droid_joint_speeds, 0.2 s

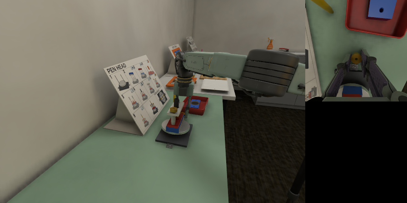R joints -31 104 91 102 76 86 29, 693 -182 834, 0 0 -100, -98 18 0, 25. Torso joints 590. Camera 761 541 1186, 9 -92 -38, -100 -9 -2

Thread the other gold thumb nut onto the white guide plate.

[-0.10, 0.31, -0.13, -0.09, -0.33, 0.08, -1.51, 1.00, 0.000]
